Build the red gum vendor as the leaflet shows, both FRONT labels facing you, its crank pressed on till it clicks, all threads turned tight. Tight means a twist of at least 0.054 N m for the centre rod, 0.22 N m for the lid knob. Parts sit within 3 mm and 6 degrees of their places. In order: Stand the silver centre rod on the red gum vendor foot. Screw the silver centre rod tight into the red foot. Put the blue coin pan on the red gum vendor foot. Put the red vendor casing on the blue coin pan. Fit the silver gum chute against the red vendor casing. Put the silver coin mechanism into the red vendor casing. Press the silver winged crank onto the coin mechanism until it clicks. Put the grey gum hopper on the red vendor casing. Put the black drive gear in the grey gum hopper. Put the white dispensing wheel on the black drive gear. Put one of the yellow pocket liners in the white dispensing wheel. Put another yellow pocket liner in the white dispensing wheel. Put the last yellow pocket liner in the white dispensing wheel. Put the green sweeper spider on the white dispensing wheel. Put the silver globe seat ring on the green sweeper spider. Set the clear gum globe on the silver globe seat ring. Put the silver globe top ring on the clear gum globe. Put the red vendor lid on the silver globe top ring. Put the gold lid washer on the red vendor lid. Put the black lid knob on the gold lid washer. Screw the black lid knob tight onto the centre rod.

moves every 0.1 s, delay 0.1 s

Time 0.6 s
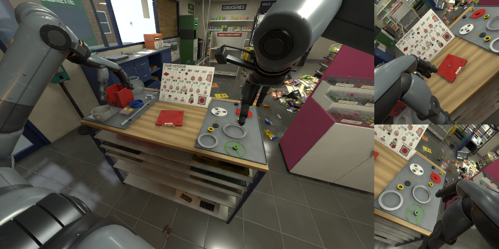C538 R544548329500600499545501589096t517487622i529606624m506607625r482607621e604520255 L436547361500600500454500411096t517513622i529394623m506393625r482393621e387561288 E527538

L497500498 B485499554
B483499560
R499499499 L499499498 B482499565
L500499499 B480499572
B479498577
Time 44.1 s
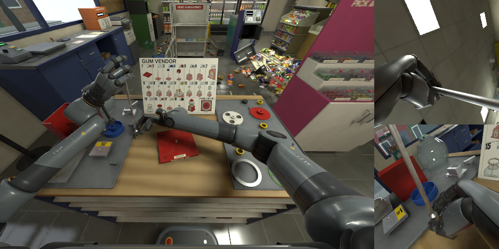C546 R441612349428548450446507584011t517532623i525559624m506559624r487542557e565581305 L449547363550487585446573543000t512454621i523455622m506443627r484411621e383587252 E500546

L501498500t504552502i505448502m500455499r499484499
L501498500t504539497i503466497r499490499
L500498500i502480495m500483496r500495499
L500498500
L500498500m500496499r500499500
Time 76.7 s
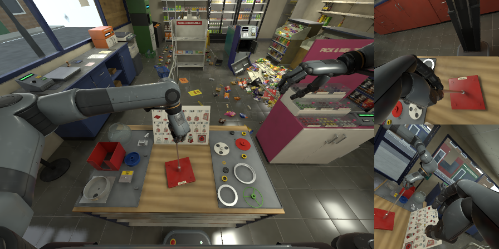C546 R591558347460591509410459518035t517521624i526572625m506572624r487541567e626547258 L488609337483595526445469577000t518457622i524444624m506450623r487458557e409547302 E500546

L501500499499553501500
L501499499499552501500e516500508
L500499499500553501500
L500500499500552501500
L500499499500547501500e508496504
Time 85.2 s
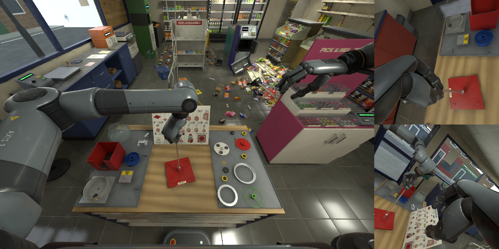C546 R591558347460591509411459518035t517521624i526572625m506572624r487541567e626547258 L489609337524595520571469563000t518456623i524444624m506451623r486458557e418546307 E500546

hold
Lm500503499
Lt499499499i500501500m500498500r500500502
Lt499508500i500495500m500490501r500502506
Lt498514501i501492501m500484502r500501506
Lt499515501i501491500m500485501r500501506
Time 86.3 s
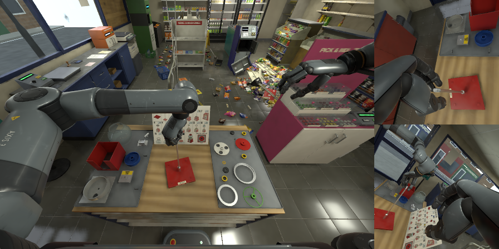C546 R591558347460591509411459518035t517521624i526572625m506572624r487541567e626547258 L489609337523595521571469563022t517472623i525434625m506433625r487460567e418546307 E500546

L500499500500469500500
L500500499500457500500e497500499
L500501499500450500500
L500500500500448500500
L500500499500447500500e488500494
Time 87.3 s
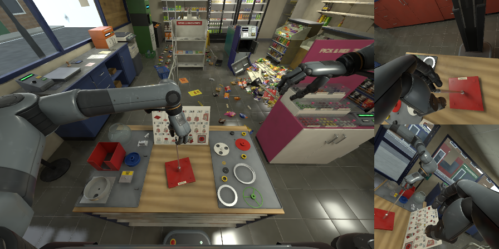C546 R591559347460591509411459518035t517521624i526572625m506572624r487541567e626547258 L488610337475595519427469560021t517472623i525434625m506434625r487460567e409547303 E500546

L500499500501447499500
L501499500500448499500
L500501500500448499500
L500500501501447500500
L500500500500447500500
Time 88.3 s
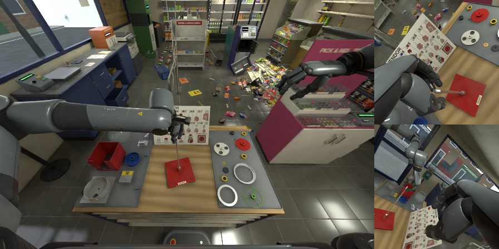C546 R591558347460591509411459518035t517521624i526572625m506572624r487541567e626547258 L489610336493595470478469407021t517472623i525434625m506434625r487460567e400544296 E500546

L500500500500447500500
L500500501500446500500e516501512
L500500500500449500500
L500500500500454501500
L499500499499462501500t500498500i500503500m500503500
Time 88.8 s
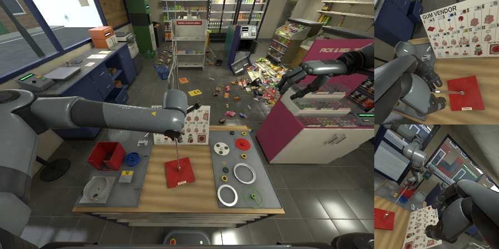C546 R591558347460591509411459518035t517521624i526572625m506572624r487541567e626547258 L489609336522595478565469431021t517472623i525434625m506434625r487460567e407544302 E500546

L499500499499478500500t500496500i500505500m500505500
Lm500505500
Lt500496500i500505500m500505500
Lt500497500i500505500m500505500
Lt500497500i500505500m500505500
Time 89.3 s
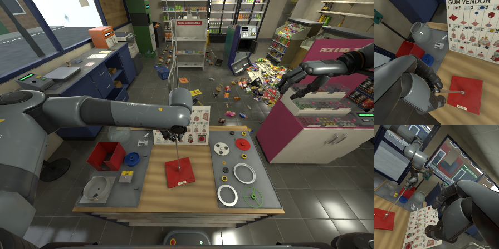C546 R591558347460591509411459518035t517521624i526572625m506572624r487541567e626547258 L489609336527595484582469451011t517468623i525440625m506440625r487460567e411546304 E500546

Lt500497500m500506500
Lt500496501i500500499m500506500
Lt500496500
Lt500495500i500499500m500504499
L501499499500502500500t500496500m500502499
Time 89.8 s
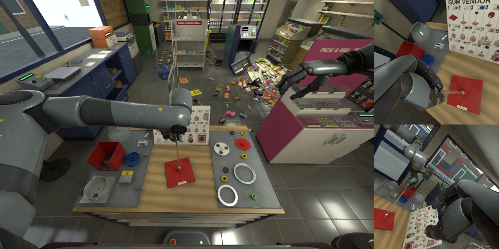C546 R591558347460591509411459518035t517521624i526572625m506572624r487541567e626547258 L489609336527595484582469451002t517463624i525442624m506447626r487460567e411546304 E500546

L501500500500515500500t500496499i500502500m500503499r500500499
L501500501500531500500t501494497i500505498m500504497r500500497e489495494
L501500500500543500500t501492496i500506498m500505497
L501500500501550500500r500500497
L500499500500552500500m500504499r500500497e482496488
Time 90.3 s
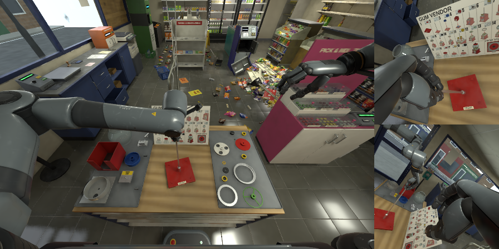C546 R591558347460591509411459518035t517521624i526572625m506572624r487541567e626547258 L489610336515595473547469417000t518458622i524443624m506450624r487460564e408545302 E500546

L500499500500553500500m500504499r500500497
L501499500500553500500t500494498i500504499r500500497
L500499500500552499500m500503498r500500497e488495490
L500499500500553499500
L500499500500553500500r500499498
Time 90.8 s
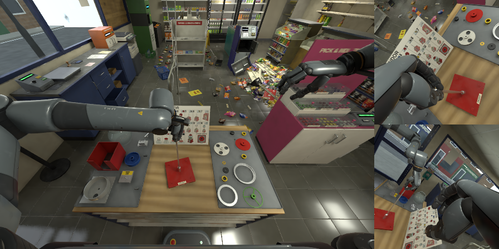C546 R591558347460591509411459518035t517521624i526572625m506572624r487541567e626547258 L489610336485595473455469416000t518458622i524444624m506452624r487460559e400543296 E500546

L500499500500553500500
L500499500500553500500
L500499500500552500500r500499499
L500499500499552500500e511501509
L500500500499553501500
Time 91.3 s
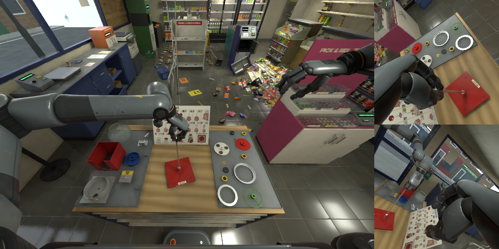C546 R591558347460591509411459518035t517521624i526572625m506572624r487541567e626547258 L488610336469595499405469494000t518457622i524444624m506451623r487458558e401543297 E500546

L500500500500553501500r500499499
L501499500499553500500
L501499500499552501500e519504512
L500500500500553501500
L500499500500554501500
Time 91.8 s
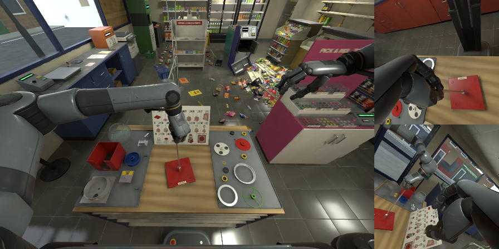C546 R591558347460591509410459518035t517521624i526572625m506572624r487541567e626547258 L488610337482595526444469577000t518457622i524444624m506451623r486457557e409546303 E500546

L501499500499553501500e519500510
L501500500499553501500
L501499499500553501500
L501499499500552501500e509498504
L501499499500546501500
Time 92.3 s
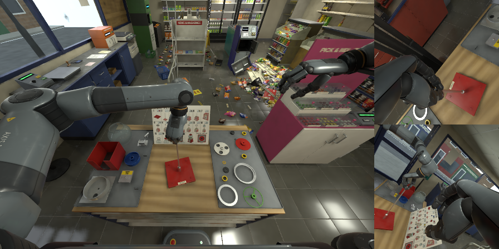C546 R591558347460591509410459518035t517521624i526572625m506572624r487541567e626547258 L489609338513595529536469588000t519457622i524444624m506451623r486457557e417547306 E500546

L501499499501538501500
L500499499501522501500
L500499499500508501500
hold
Lt499497499i500502499m500501499
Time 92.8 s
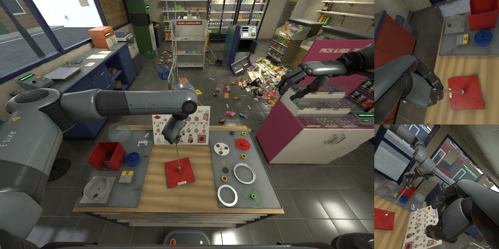C546 R591559347460591509411459518035t517521624i526572625m506572624r487541567e626547258 L489610338524595520572469562000t519457622i524444624m506451623r486457557e418547307 E500546

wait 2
L500499498
hold
L500499498
Lt499495498i500503499m500502499
Lt499496499
hold
Lt499497499i500502499m500501500r500500501
Lt499504500i500498500m500494501r500501504
Lt498512501i501493500m500487501r500502508
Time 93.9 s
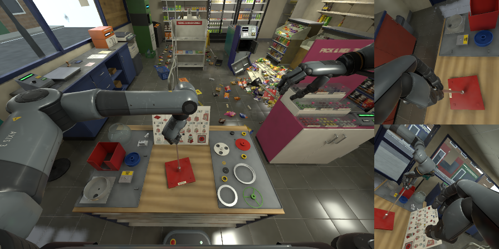C546 R591559347460591509411459518035t517521624i526572625m506572624r487541567e626547258 L489610337523595521572469563000t518457622i524443624m506451624r486457557e418547307 E500546

Lt498514501i501492500m500484501r500500507
Lt499512501i501492501m500485501r500501506
Lt500506500m500493500
Li500499500m500498500
Lm500501500
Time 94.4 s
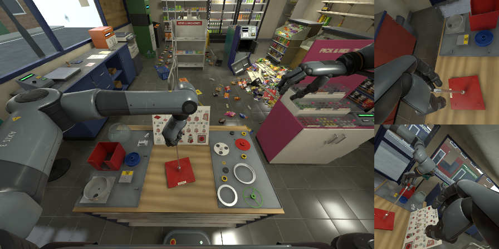C546 R591559347460591509411459518035t517521624i526572625m506572624r487541567e626547258 L489610337523595520572469563022t517472623i525433625m506433624r487459566e418547307 E500546

L500500500500491500500i500501500
L500500499500476500500e499498499
L500500499500463500500
L500499499500454500500
L500500499500448500500
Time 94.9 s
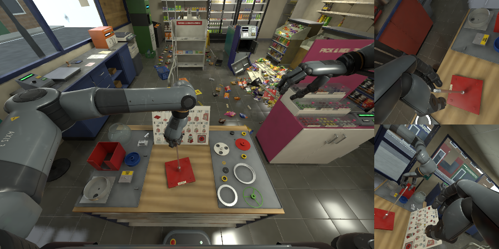C546 R591558347460591509411459518035t517521624i526572625m506572624r487541567e626547258 L489610337513595529539469586021t517472623i525434625m506434624r487459566e417546307 E500546

Re500500501 L500500500500448500500e489499495
L500500500500447499500
L500499499500447499500e483497491
L500500499500448499500
L500500500500448499500
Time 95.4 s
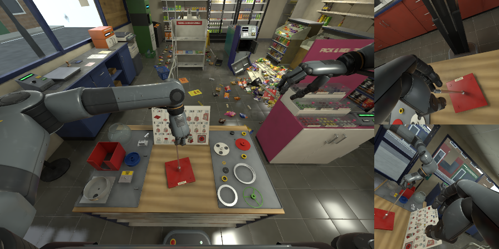C546 R591558347460591509411459518035t517521624i526572625m506572624r487541567e626547258 L488609337483595526448469579021t517472623i525434625m506434624r487459566e411547304 E500546

L500500500500447500500e483494489
L500500500500447500500
L500500500500448499500
L500500500501448499500e485492488
L500500500501448500500
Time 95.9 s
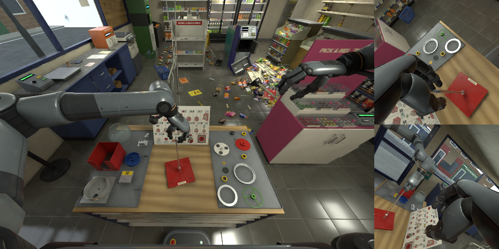C546 R591559347460591509411459518035t517521624i526572625m506572624r487541567e626547258 L488610336469595499405469498021t517472623i525434625m506434624r487459566e402544298 E500546

L500499500500447500500
L500500500500446499500
L500500500500446499500
L500500501500447500500e503499503
L500500501500448500500
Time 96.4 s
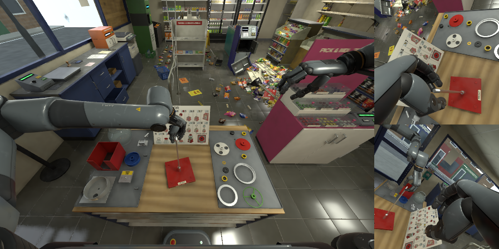C546 R591558347460591509411459518035t517521624i526572625m506572624r487541567e626547258 L488609336484595473451469418021t517472623i525434625m506434624r487459566e399542295 E500546

L501500500501447500500
L500500500500447500500e515502511
L500500501500447500500
L500500500500447500500
L499501499500451500500e518502511
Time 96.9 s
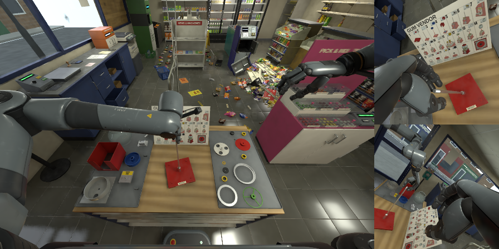C546 R591559347460591509411459518035t517521624i526572625m506572624r487541567e626547258 L489610336515595473544469416021t517472623i525434625m506434624r487459566e405544300 E500546

L499500500500458501500
L500500499499471501500t500496500i499506500m500505500
L500500499499487500500
L500500499500497500500i499506500m500505500
Lt500497501i499506500m500505500
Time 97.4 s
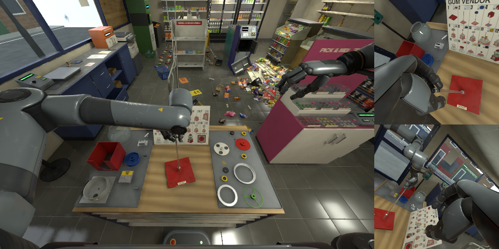C546 R591558347460591509411459518035t517521624i526572625m506572624r487541567e625547258 L489609336527595484582469452014t517469623i525439625m506438625r487459566e411545304 E500546

Lt500497500i500501499m500505500
L500500500t500496500m500505500
Lt500495500i500500499m500505500
Lm500505500
Lt500496500i500499500m500505499
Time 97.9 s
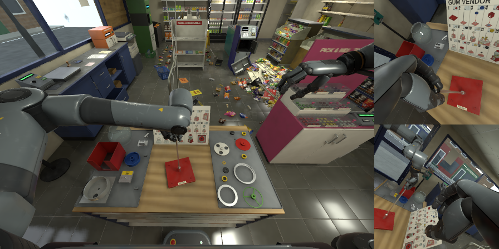C546 R591558347460591509411459518035t517521624i526572625m506572624r487541567e626547258 L489609336526595484582469451005t517464624i525440624m506445625r487459566e412545304 E500546

Lt500495500m500504499
L500500500500508500500t500498500i500501500m500501499
L501500500500523500500t500497499i500503500m500502499
L501500500500537500500t501494497i500505499m500504498r500500497
L500500500500547500500t501491496i499506498m500506498
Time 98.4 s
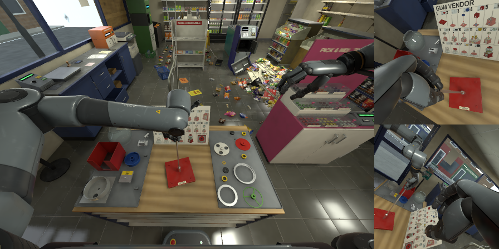C546 R591558347460591509411459518035t517521624i526572625m506572624r487541567e626547258 L489610336522595478568469433000t517459623i525441625m506448624r487459566e410544303 E500546

L500499500500551500500t501492497r500500497e482494488
L500499499500553500500r500500497
L501499500500553500500r500500497
L500499500500553500500
L500499500500553499500r500500497e491495492
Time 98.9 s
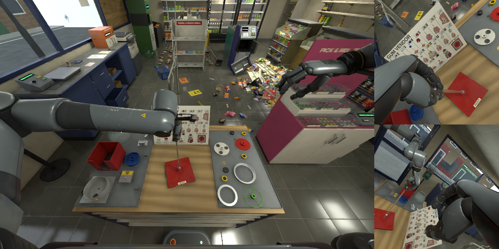C546 R591558347460591509411459518035t517521624i526572625m506572624r487541567e626547258 L489610335493595469482469407000t519456622i524443624m506452624r487459561e402543298 E500546

L500499500500553499500
L501499500500552500500
L501500500500552500500r500499498
L501500500500553500500
L501499500500553500500
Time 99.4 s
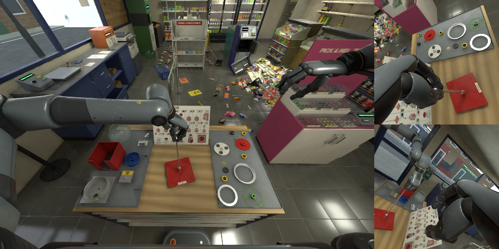C546 R591558347460591509411459518035t517521624i526572625m506572624r487541567e626547258 L488610336471595489411469466000t519456622i524443624m506452624r487459558e400542296 E500546

L501499500499553500500r500499499
L501500500499553501500e516502512
L501500499499554501500
L501499499499553501500
L501500499499553501500
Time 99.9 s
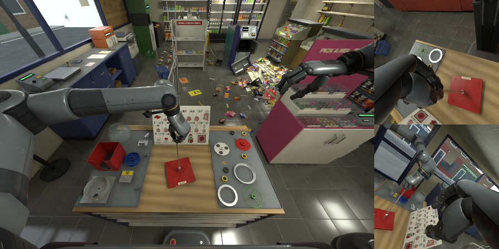C546 R591558347460591509410459518035t517521624i526572625m506572624r487541567e626547258 L488610337475595519424469557000t519456622i524443624m506452624r486458557e406544301 E500546

L501500499500553501500e520503512
L501499498500554501500
L501499498499553501500
L501500498499553501500e515498507
L501499498500553501500
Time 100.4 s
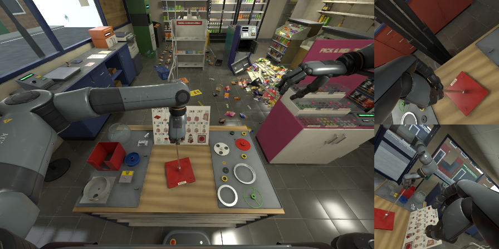C546 R591558347460591509410459518035t517521624i526572625m506572624r487541567e626546258 L488610337504595531509469595000t519456622i524443624m506452623r486458557e415547306 E500546

L501499498500549501500
L501500498500542501500
L500499498500530501500
L500499498500514501500
hold
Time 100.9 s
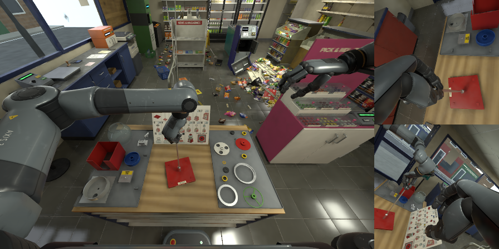C546 R591557347460591509411459518035t517521624i526572625m506572624r487541567e626546258 L489609337524595521571468563000t519456622i524443624m506452624r486458557e418545307 E500546

hold
hold
Lt499497499m500500499
Lt498504500i500498500m500493500r500501504
Lt498513501i501493501m500487501r500500507
Lt498515502i501492501m500484502r500500507
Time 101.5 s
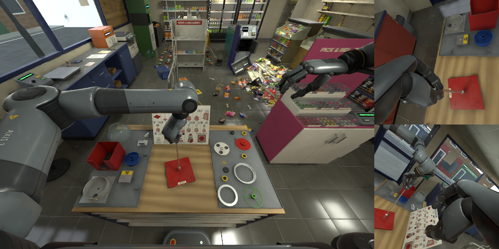C546 R591557347460591509411459518035t517521624i526572625m506572624r487541567e626546258 L489609337524595521571469563000t519457622i524443624m506451623r487458557e418545307 E500546

L500500498t499513502i501492501m500485502r500500506
Lr500502504
Lt500502500i500499500m500498500
Lr500501501
L500500500500492500500
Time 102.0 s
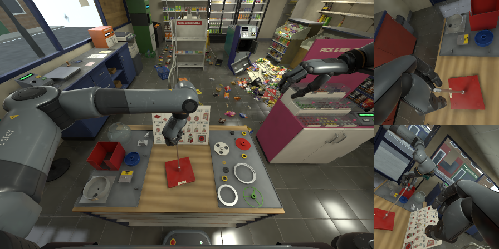C546 R591557347460591509411459518035t517521624i526572625m506572624r487541567e626546258 L489609337523595521571469563023t517472624i525433625m506433625r487460566e418545307 E500546

L500500499500478500500e500497500
L500500499500464500500
L499500499500455500500
L499500499500450500500
L500499500500449500500e491499496
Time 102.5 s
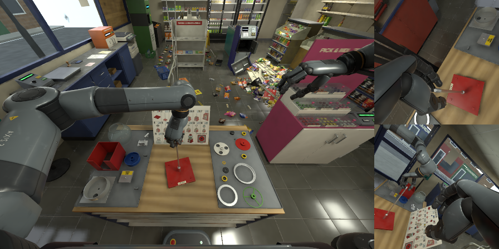C546 R591558347460591509411459518035t517521624i526572625m506572624r487541567e626547258 L489610337511595529533469589021t517471624i525434625m506434625r487460567e417546307 E500546

L500500500500450499500
L500500500500450499500
L500500500500449500500e484495491
L500499500500450500500
L500499500500450499500
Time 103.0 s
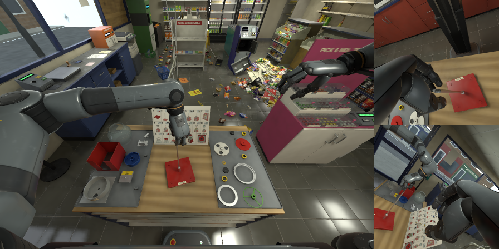C546 R591558347460591509411459518035t517521624i526572625m506572624r487541567e626547258 L488610337481595525444469577021t517471624i525434625m506434625r487460567e410546303 E500546

L500500499500449499500
L500500500500449499500e485493489
L500500500501450500500
L500499500501450500500
L500500500500449499500
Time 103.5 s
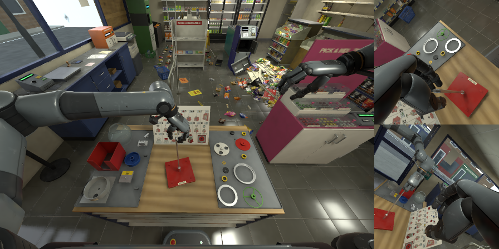C546 R591558347460591509411459518035t517521624i526572625m506572624r487541567e626547258 L488610336468595499405468498021t517472624i525434625m506434625r487460567e402543298 E500546

L500500500500449499500e495497495
L500500500500449500500
L500500500500449500500
L501500500500449499500
L500500501501449500500e507499506
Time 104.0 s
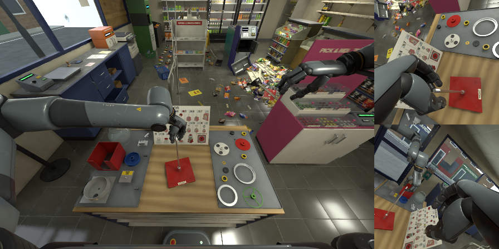C546 R591558347460591509411459518035t517521624i526572625m506572624r487541567e626547258 L488610336483595474448469420021t517472624i525434625m506434625r487460567e399542296 E500546

L500500500500449500500
L500500500500449500500
L500500501500449500500
L500500500500453500500e516503511
L500500499500458500500
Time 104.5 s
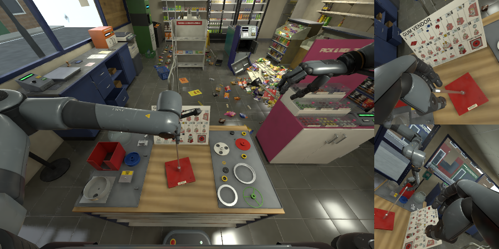C546 R591558347460591509411459518035t517521624i526572625m506572624r487541567e626547258 L489610336512595472537469412021t517472624i525434625m506434625r487460567e405543300 E500546

L500500500500471501500t500495500i499505500m500505500
L500500500500487501500
Lt500495500i499506500m500506500
Lt500495500i499506500m500506500
Lt500495500i499506500m500506500
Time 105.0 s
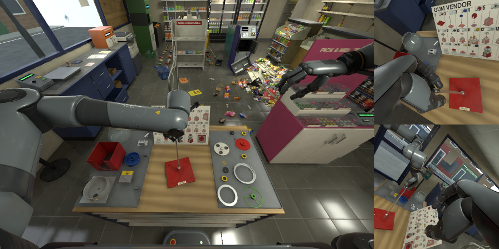C546 R591558347460591509411459518035t517521624i526572625m506572624r487541567e626547258 L489610336523595480571470437012t517467624i525439625m506439625r487460567e410544303 E500546

Lt500495500i499506500m500506500
L500500499t500495500i499507499m500506499
Lt500495500m500506499
L501500498499509500500t500497499m500503498
L501500498499524500500t501494498i499506498m500504498r500500498e492496495
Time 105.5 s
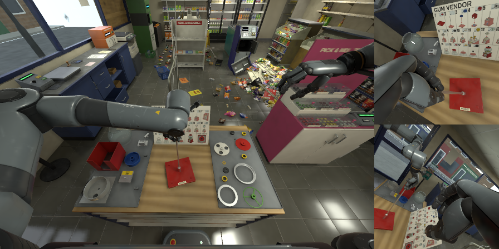C546 R591558347460591509411459518035t517521624i526572625m506572624r487541567e626547258 L489610336523595480571470436000t517461624i524445626m506445625r487460567e410544303 E500546

L501500498500537499500t501490496i499508497m500506497r500500497
L501499498500547499500
L501499498500552500500r500500497e485497489
L501499499500554500500r500500497
L500499499500554500500e488494490
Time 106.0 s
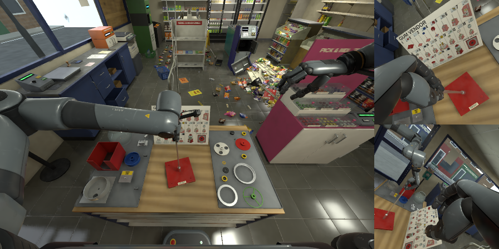C546 R591558347460591509411459518035t517521624i526572625m506572624r487541567e626547258 L489610336503595469512469406000t518458623i524448625m506447625r487460564e403543299 E500546

L500499499500554499500r500500497
L500499499500553499500
L500500500500553500500
L500500500500554500500r500499498
L500499500500553500500r500499498
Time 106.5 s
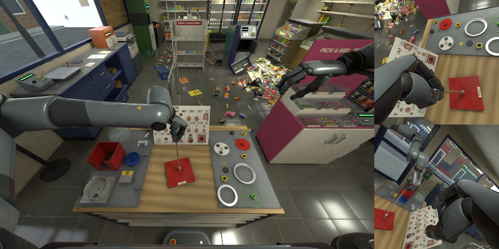C546 R591558347460591509411459518035t517521624i526572625m506572624r487541567e626547258 L488610336475595481426468441000t518457623i524448624m506448624r487460560e400541296 E500546

L500499500500552500500m500504498e507501506
L500500500500553500500r500499498
L500499500499553500500
L500499500499553500500
L500500500500553500500e518503512
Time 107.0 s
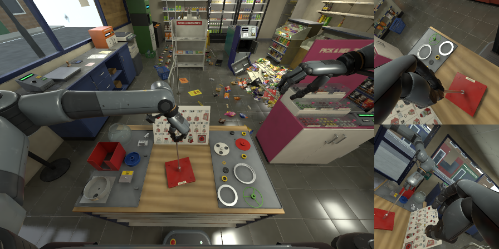C546 R591558347460591509410459518035t517521624i526572625m506572624r487541567e626547258 L488610336471595511410469532000t518457623i524449624m506448624r487458557e404544300 E500546

L500500499500554501500
L501499499500554501500
L501499500500553501500
L500500500500553501500e517501509
L501499499500553501500r500499500
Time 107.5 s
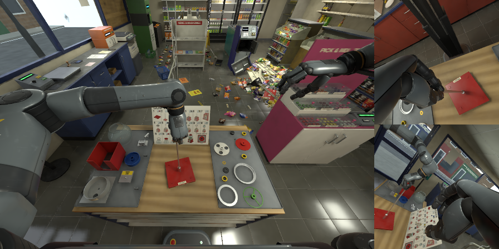C546 R591558347460591509410459518035t517521624i526572625m506572624r487541567e626546258 L488610337494595531480469593000t518458623i524448624m506448624r487458556e413546305 E500546

L501499499500549501500
L501499499500544501500e509497504
L501499499501530501500
L501499498501514501500
hold
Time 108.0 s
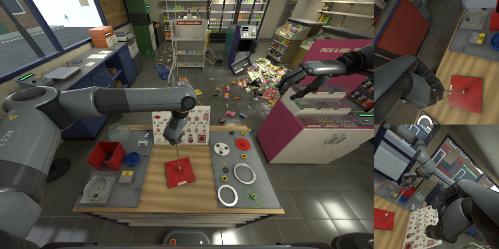C546 R591558347460591509410459518035t517521624i526572625m506572624r487541567e626547258 L489610337519595525555469577000t517458623i524448625m506448624r486457556e418545307 E500546

hold
hold
Lt501498499i500501499m500499499r500501502
Lt500508500i501492500m500491500r500502506
Lt500515501i501488501m500487500r500502506
Li501486500m500485501r500501505
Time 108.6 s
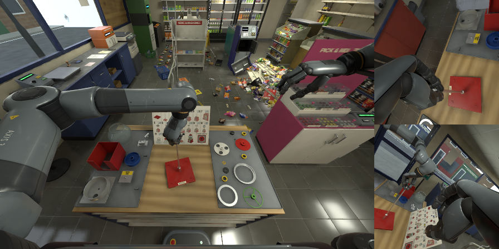C546 R591558347460591509411459518035t517521624i526572625m506572624r487541567e626547258 L489610337519595525558469575000t517461623i524445624m506445623r487459560e418545307 E500546

Li501486500m500487501r500501505
Lt500504500i501492500m500495501
Li500498500m500499500r500500503
Li500502500m500502500
L500497501
